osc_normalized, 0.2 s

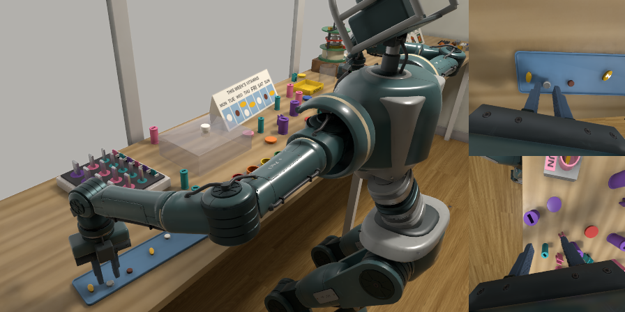R 301 -415 152, 0 0 -100, 94 34 0, 54. L 318 631 37, 0 -1 -100, -29 -96 0, 24. Base. Camera -292 900 685, 58 -65 -50, -74 -67 0

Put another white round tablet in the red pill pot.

[0.000, 0.000, 0.000, 0.000, 0.000, 0.000, 0.02, -0.006, -0.006, -0.074, 0.000, -0.001, 0.019, 0.56, 0.000, 0.000, 0.000]
